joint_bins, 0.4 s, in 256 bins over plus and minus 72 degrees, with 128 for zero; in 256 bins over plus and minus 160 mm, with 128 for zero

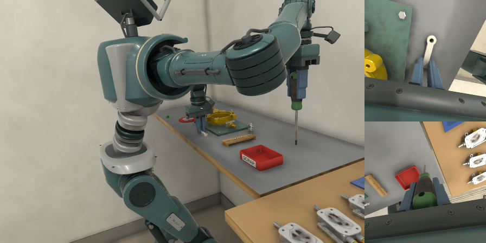R joints 109 90 -87 118 -79 111 -131, 319 -418 229, -2 -1 -100, -32 -95 2, 32. L joints 79 26 -102 126 72 -81 6, 288 52 14, 0 -1 -100, -99 10 0, 10. Torso joints 402. Base. Camera -234 -866 380, 41 87 -29, 88 -45 -11

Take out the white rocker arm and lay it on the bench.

128 128 128 128 128 128 128 0 128 128 128 128 128 128 128 60 128 128 128 128
